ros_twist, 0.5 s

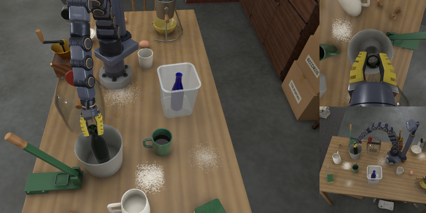R 311 -352 209, 34 -30 -89, -65 -76 0, 22. Camera 796 -569 915, -42 48 -77, 75 66 0

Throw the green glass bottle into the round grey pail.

twist: {linear: {x: -0.001, y: 0.000, z: -0.044}, angular: {x: 0.00, y: 0.00, z: 0.00}}
gripper: {position: 0.014}
